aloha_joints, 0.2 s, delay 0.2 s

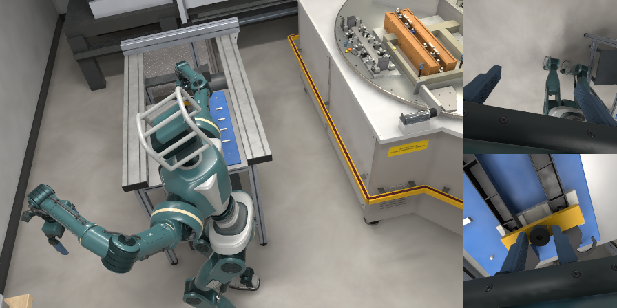R joints 51 83 -64 31 -81 80 -149, 254 -785 81, -1 1 -100, 100 7 -1, 37. L joints -10 133 35 97 136 -101 29, 366 317 447, 0 0 -100, 0 -100 0, 110. Torso joints 383. Base. Camera -399 961 1560, 18 -66 -73, -98 -12 -14
[-0.171, 2.330, 0.608, 1.690, 2.371, -1.758, 0.508, 1.00, 0.888, 1.446, -1.122, 0.533, -1.415, 1.396, -2.592, 0.33, 0.383, 0.000, 0.000, 0.000]

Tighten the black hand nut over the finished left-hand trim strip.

[-0.171, 2.330, 0.608, 1.690, 2.371, -1.757, 0.507, 1.00, 0.879, 1.446, -1.108, 0.531, -1.415, 1.397, -2.273, 0.18, 0.383, 0.000, 0.000, 0.000]
